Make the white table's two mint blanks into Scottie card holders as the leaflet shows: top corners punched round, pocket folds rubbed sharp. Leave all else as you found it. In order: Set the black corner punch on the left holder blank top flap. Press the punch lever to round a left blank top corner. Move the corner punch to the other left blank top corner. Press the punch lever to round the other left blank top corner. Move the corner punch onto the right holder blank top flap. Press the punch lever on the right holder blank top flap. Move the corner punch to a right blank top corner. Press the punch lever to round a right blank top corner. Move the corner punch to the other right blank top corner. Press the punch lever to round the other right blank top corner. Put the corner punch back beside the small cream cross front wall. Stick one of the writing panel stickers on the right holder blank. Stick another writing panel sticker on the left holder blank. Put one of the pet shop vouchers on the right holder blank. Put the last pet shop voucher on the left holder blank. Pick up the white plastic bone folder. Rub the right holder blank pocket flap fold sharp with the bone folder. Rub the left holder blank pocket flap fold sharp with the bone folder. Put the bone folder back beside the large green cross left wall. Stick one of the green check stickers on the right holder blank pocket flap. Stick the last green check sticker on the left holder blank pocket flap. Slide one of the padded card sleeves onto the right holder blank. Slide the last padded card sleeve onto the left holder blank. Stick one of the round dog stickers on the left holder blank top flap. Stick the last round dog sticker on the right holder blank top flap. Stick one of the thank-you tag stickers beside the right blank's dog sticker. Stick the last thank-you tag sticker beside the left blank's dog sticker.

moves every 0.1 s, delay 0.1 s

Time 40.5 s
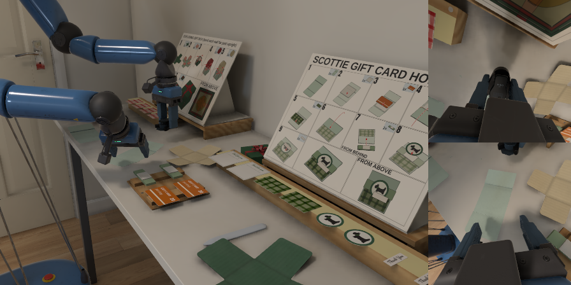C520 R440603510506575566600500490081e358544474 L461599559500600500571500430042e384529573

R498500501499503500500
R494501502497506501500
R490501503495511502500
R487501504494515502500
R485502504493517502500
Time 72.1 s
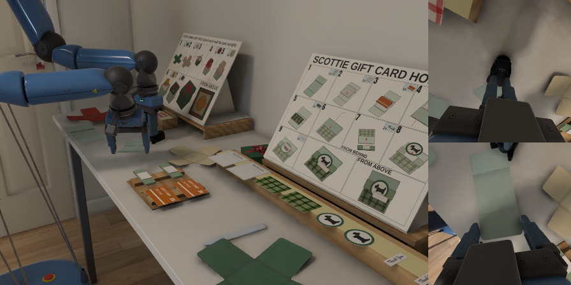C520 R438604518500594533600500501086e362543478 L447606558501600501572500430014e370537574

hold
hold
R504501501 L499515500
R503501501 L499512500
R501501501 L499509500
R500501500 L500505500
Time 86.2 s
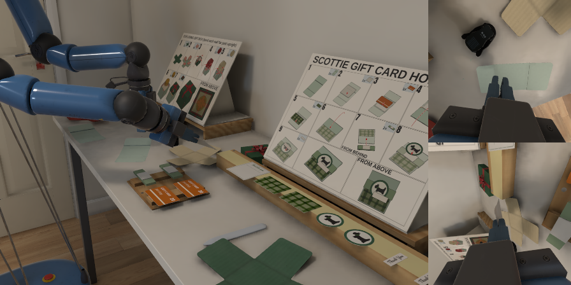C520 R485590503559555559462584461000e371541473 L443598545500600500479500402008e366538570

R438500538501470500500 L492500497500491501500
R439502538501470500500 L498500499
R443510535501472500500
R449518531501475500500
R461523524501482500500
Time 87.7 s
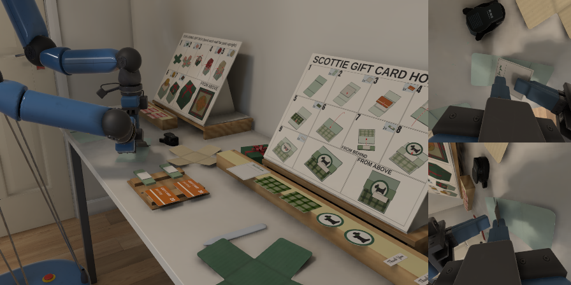C520 R437605533498553585502585447000e365543476 L437603542500600500502500400000e362539571

R500508499 L500519500
R500503500500500500500 L500513500
L500507500
R499499501 L500503500
R499498501500500500510
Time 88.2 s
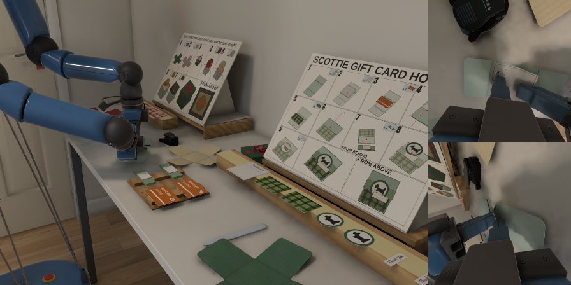C520 R437609533498553585501585447000e367542476 L437612542500600500503500400000e363539571

R499499501500500500509
R500500500
hold
hold
hold
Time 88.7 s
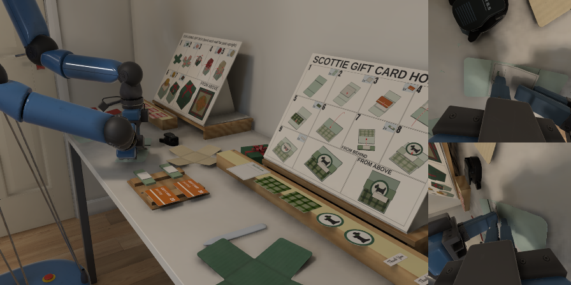C520 R437608533498553585501585447009e367542476 L437612542500600500503500400000e363539571

hold
R500499498
R500498495
R500497489
R501496484
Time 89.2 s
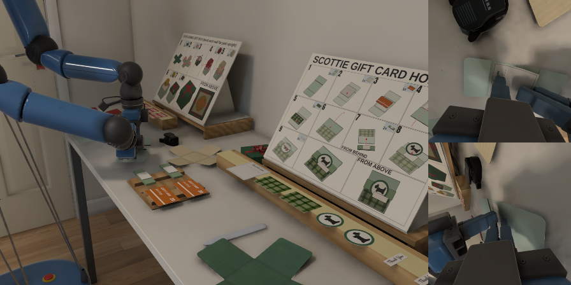C520 R437608532498553585501585447009e366542476 L437612542500600500503500400000e363539571

R501495480
R501494478 L500501500
R501493481 L500497498
R501493487 L500494495
R500496494 L500495485
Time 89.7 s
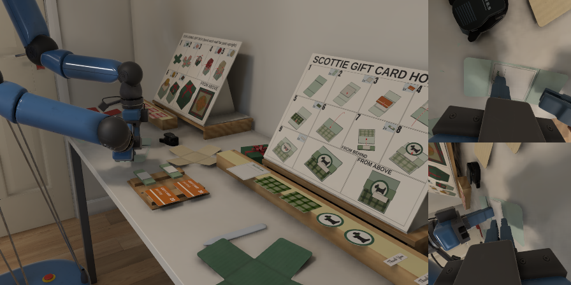C520 R437605522498553585501585447009e365543474 L437612542500600500503500400000e363539570

L500498476
L500503482
L500507494
R500500500 L500506500
L500501501500500500516
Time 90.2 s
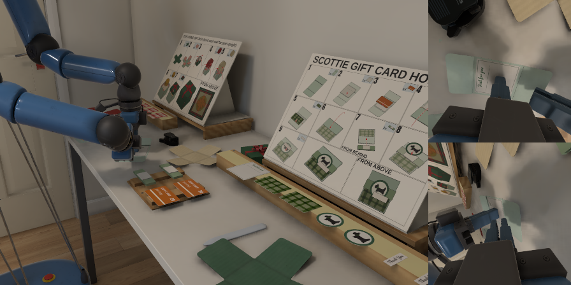C520 R437604520498553585501585447009e365543474 L437611535500600500503500400000e366537567

L501498501
L504494502
L512494505
L517498507
L512504505
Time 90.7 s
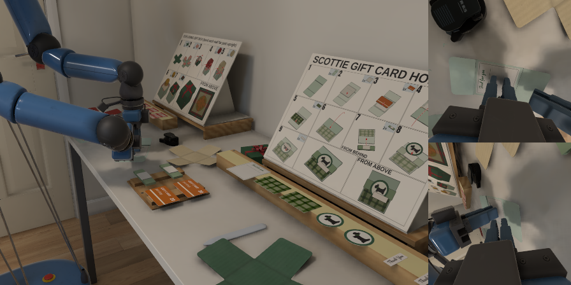C520 R437604520498553585501585447009e365543474 L438610535500600500503500400014e367537567

L504507502
L500505500
hold
L497498500
L491494500
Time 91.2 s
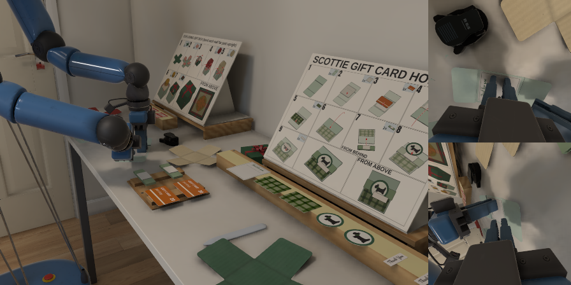C520 R437604520498553585501585447009e365543474 L443612537500600500503500400016e371535567

L477494499
L464499499
L473504499
R499499500 L490507500
L500505500
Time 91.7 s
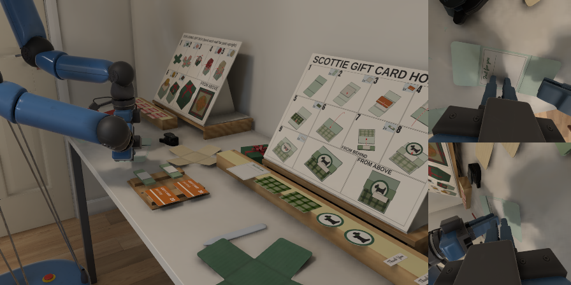C520 R437604520498553585501585447009e365543474 L432610537500600500503500400016e359540570

hold
L501502500
hold
hold
hold
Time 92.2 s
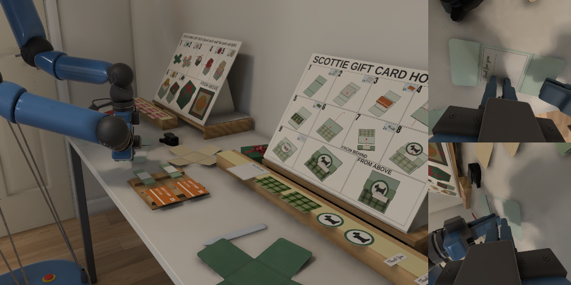C520 R437604520498553585501585447009e365543474 L431612536500600500503500400016e360540570

R500482500 L500498500
R500467500 L500493500
R500476500 L500480500
L500471500
L500472500
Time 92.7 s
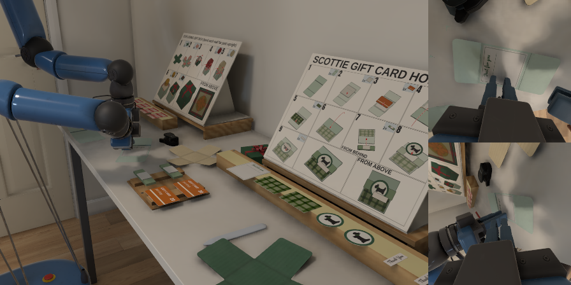C520 R438595520498553584501584447009e361543474 L431607536500600500503500400016e359540570

L499478500
L500488500
hold
hold
hold
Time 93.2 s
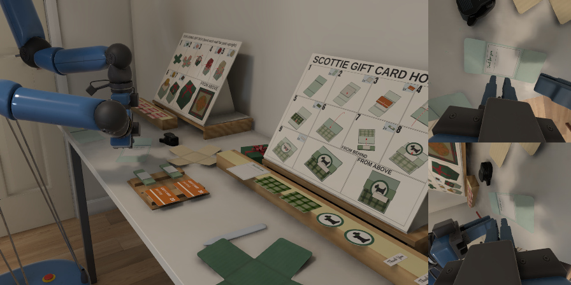C520 R437595520498553585501585447009e361543474 L431598536500600500503500400016e359540570

hold
B499496506
B497489518
B496480530
B495473540
B493466550
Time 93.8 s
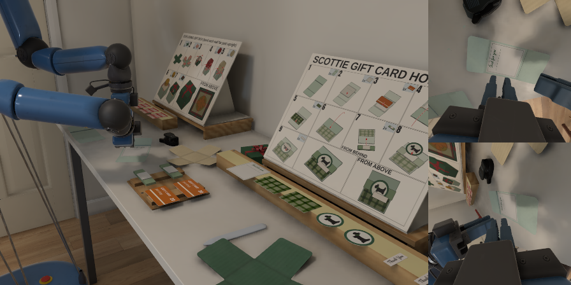C520 R437595522493553584504585447009e364543471 L430598538500600500508500400016e356540567

B492461559
B492457566
B493454570
B492452572
R501500500 B492452573
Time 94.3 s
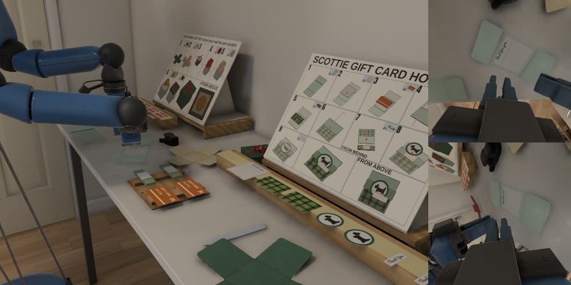C520 R435595524476553581515585449009e375543460 L425598539500600500528500404016e346540552

B492454571
B493457567
B493460561
B493466552
B494472543
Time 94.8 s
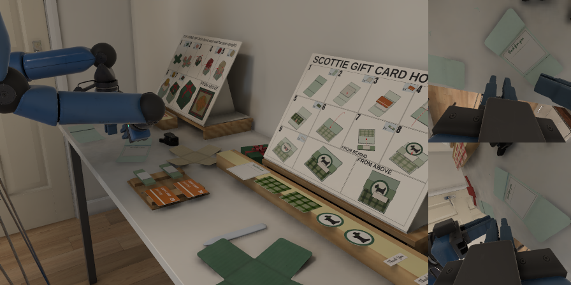C520 R433595529454553571529585456009e391543451 L419598540500600500554500416016e339540532

L499500501 B496479532
B497487520
B499495508
hold
hold
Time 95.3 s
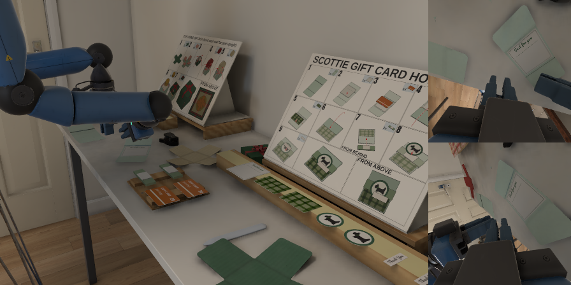C520 R431595530447553566533585459009e398543448 L416598540500600500563500422016e338540523

hold
hold
hold
R511495490500507500528
R523491481500515500500
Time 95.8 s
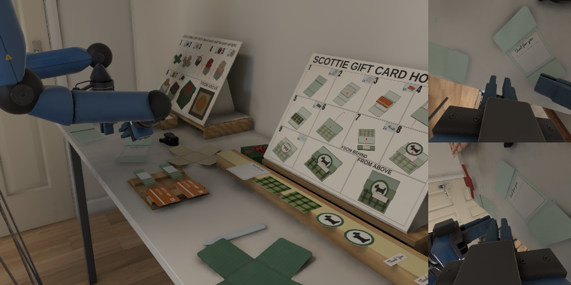C520 R431595531447553566533585459009e398543449 L416598541500600500563500422016e338540523

R536492470500524500500
R548496461500532500500
R554499455500536500500
R556500453499537500500
R557500453499538500500
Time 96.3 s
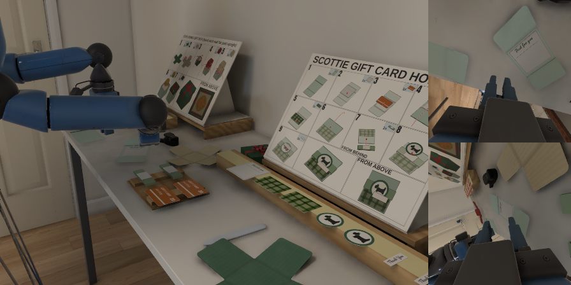C520 R453592513484553583510585448037e387544441 L416598540500600500563500422016e338540523

R559500453499539499500
R559501452499539499500
R559500451499539500500
R560501450499540500500
R558501452499539499500
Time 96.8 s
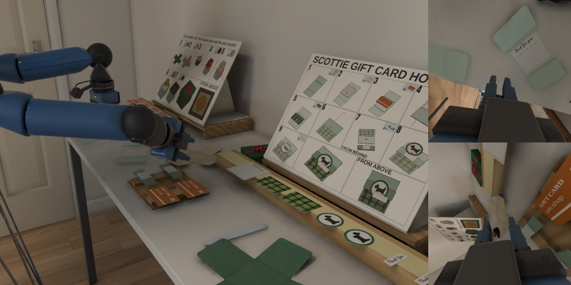C520 R484592486542554573472584454037e381544442 L416598540500600500563500422016e338540523

R547503460499532499500
R533504472500522499500
R518502486500512500500
R506500496499505500500
hold
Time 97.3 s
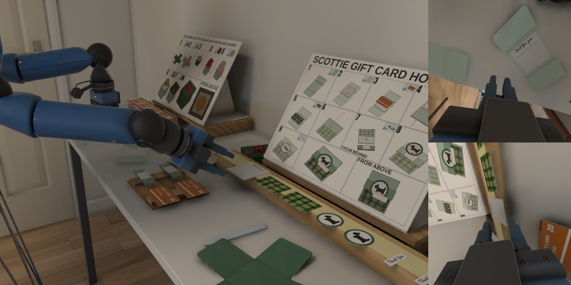C520 R506593468572554544453584472037e385544442 L416598540500600500563500422016e338540523

hold
R506505504
R513510508
R517513511
R518514512
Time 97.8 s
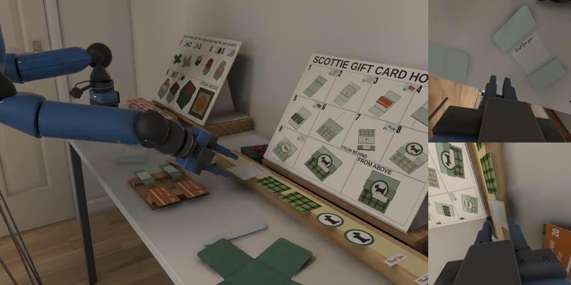C520 R509595470572554542453584472037e389544442 L416598540500600500563500422016e338540523

R515512510
R510508506
R504503502
R501500501
hold
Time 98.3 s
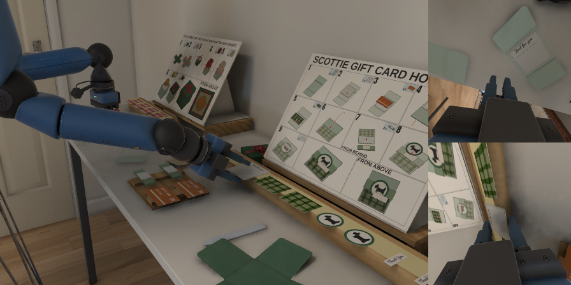C520 R516601474572554542453584472037e397543443 L416598540500600500563500422016e338540523

R500500500500500500464
hold
hold
hold
hold
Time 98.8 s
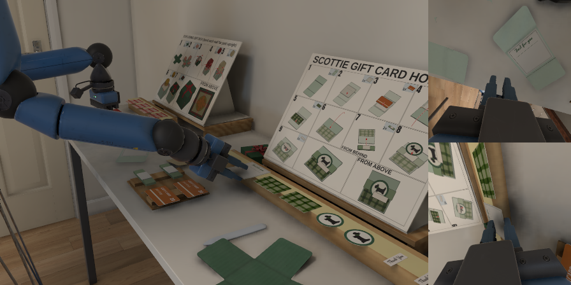C520 R515601474572555542453584472013e397544443 L416598540500600500563500422016e338540523

hold
hold
hold
hold
R500496500 L492499509500501500484
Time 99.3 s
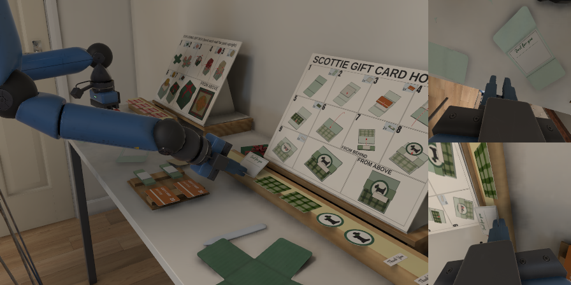C520 R516601474572554542453584472000e398543443 L416598540500600500563500422016e338540523

R499492500 L484499520500502500500
R497485499 L475499533500503500500
R492476499500499500500 L467499543500505500500
R481476508500495500500 L462500546500505500500
R469481519501491500500 L462500546500505500500
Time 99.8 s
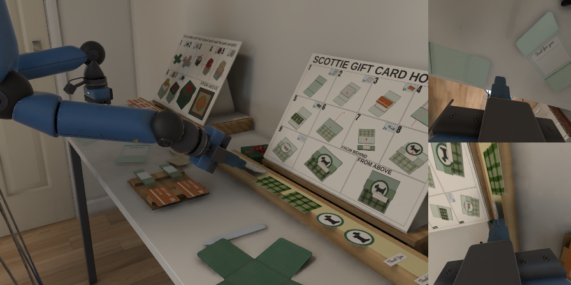C520 R514595474572555543453584472000e394544442 L406598554500600500559500419000e331542525

R459489530501486500500 L464499546501505500500
R452497538500482500500 L466500545501505501500
R449500542500481499500 L473500536501504501500
R447500543501480499500 L481500525
R447500543501480500500 L490499513501501500500
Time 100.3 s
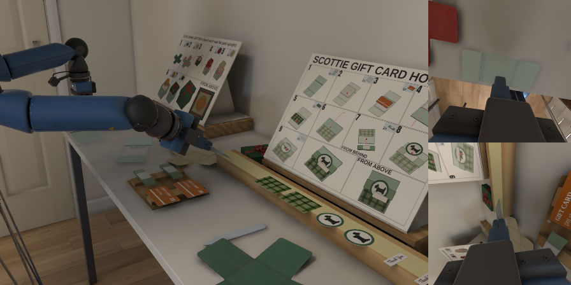C520 R494589488560555558461584462000e380543440 L388598576500600500552500415000e325542528

R447500543501480500500 L497499504
R446500543501480500500
R447500542501480500500 L500500499500500501500
R447501542501480501500 L500500500
R447500543501480501500
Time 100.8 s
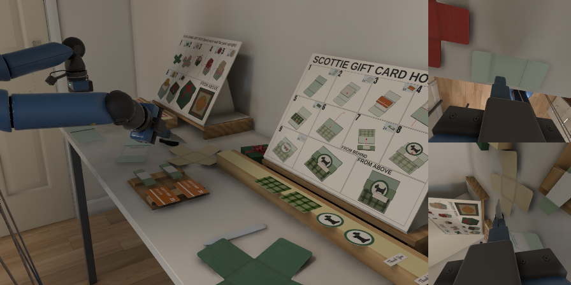C520 R465589512536554576478584451000e373542434 L384597581500600500551500414000e324542528

R447500543500480500500
R447500543500480500500
R448499542501480500500
R448499542501480500500
R447500542501480501500
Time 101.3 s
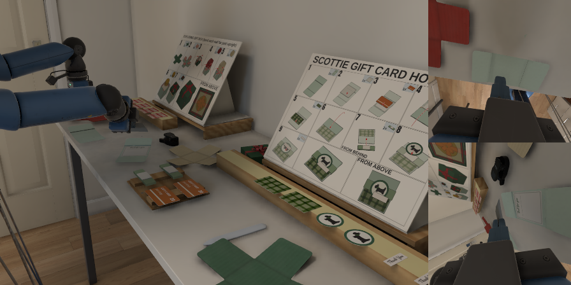C520 R433590538503554584499584446000e378543431 L384598581500600500551500414000e324542528

R448500542501480501500
R449500542501481500500
R449502542500481500500
R451511539500482500500
R456519535500484500500
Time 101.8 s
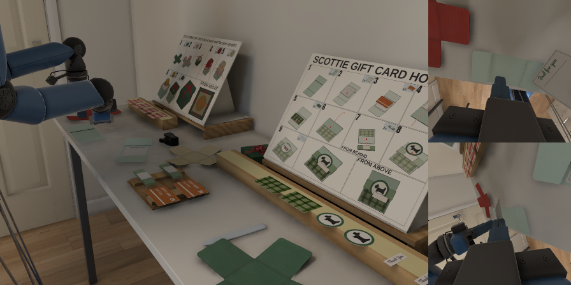C520 R407590558475553581516585449000e389544442 L384598581500600500551500414000e325542528

R468522526500488501500
R480521517500492501500
R490513508500496500500
hold
hold
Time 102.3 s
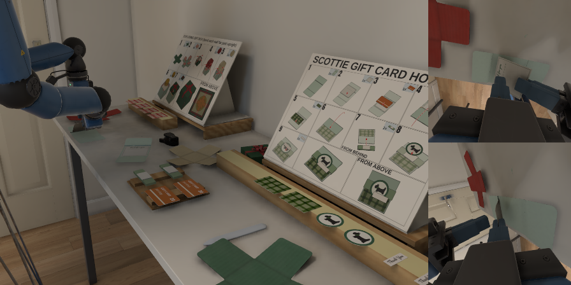C520 R389600573457553573527585454000e393542457 L384598581500600500551500414000e324542528

hold
R500506500 L500505500
R500512500 L500512501
R501515500 L499519502500500499500
R501516500 L499523503
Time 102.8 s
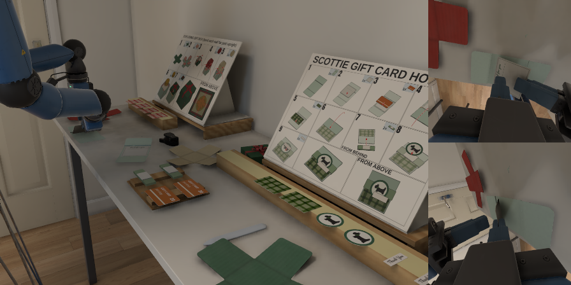C520 R389603573457553573527585454000e394542458 L384600581500600500551500414000e325542528

R500512499 L499523501
R500506499 L500519500
R500503500 L500513500
R500501500 L500507500
R499499501
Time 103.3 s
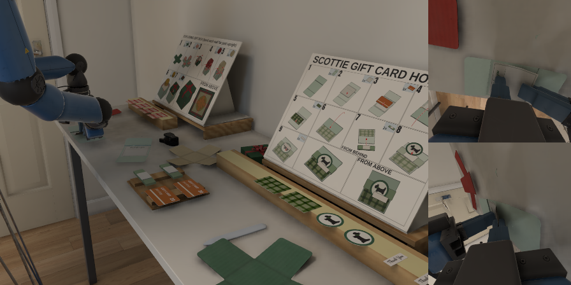C520 R390608573457553573527585454000e394542461 L384611582500600500551500414000e325542529

R499498501500500500510
R499498501500500500509
hold
R500500500
hold
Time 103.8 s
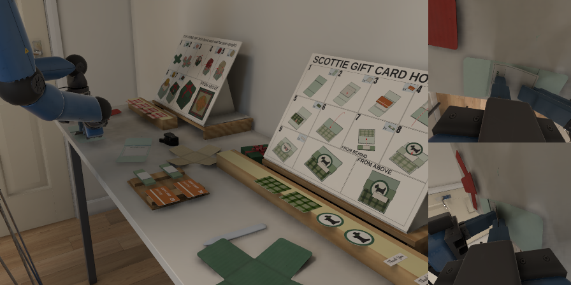C520 R389608573458553573527585454007e394542461 L384612582500600500551500414000e325542529

hold
hold
R501499498
R502498496
R506497491
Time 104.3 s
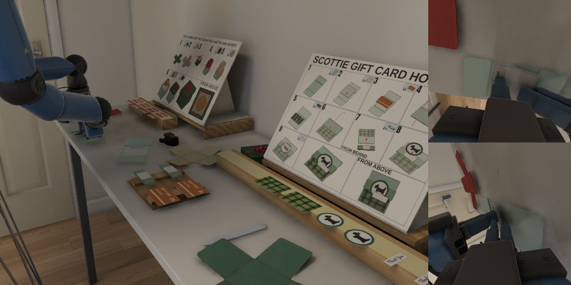C520 R389608573457553573527585454009e394542460 L384612582500600500551500414000e325542529

R509496486
R510495482
R511494481
R510494484 L500497498
R507493489 L502493495
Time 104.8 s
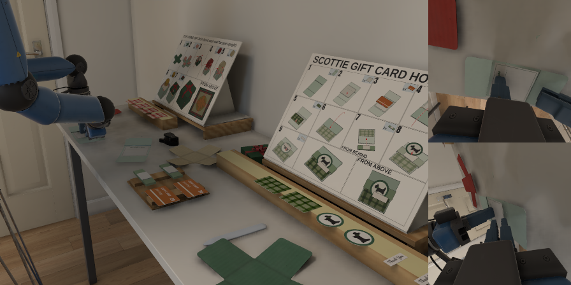C520 R393606566458553573527585454009e393543453 L384612582500600500551500414000e325542529

R503495494 L508494487
L513499480
L509504485
L503507494
L500506499
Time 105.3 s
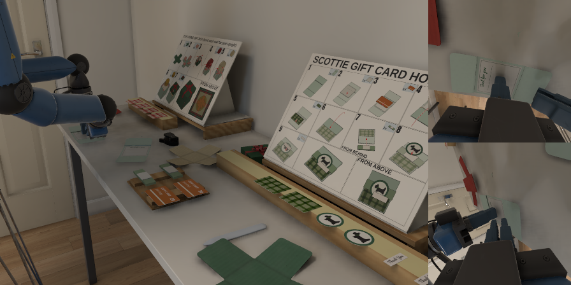C520 R396603561457553573527585454009e392544450 L388610575500600500551500414000e325543527

L500501501500500500516
L501497502
L503494504
L508494510
L512498514
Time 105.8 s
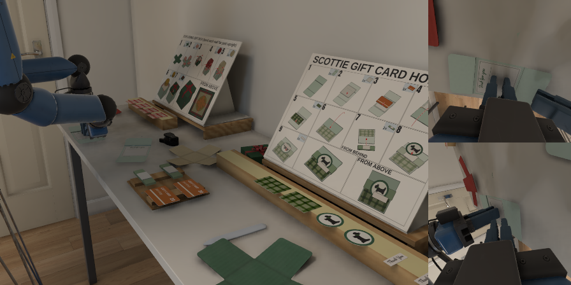C520 R396603562457553573527585454009e392544450 L389610576500600500551500414016e325542528

L509504510
L503507504
L499505500
L499501499
L497497498
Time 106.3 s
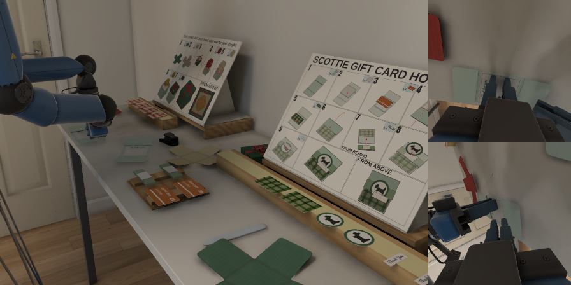C520 R396603562457553573527585454009e392543450 L392612580500600500551500414016e330541531

L493494496
L480495489
L469499482
L477503486
L492507494
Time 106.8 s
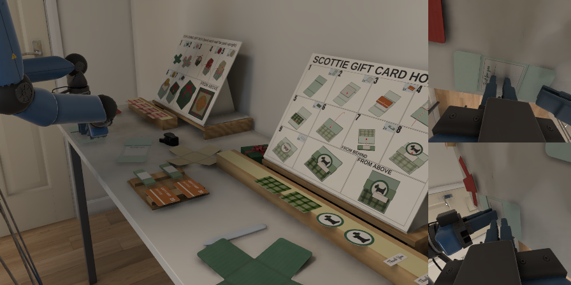C520 R396604562457553573527585454009e392544450 L384610575500600500551500414016e322543525

L500506500
hold
hold
hold
L500502500
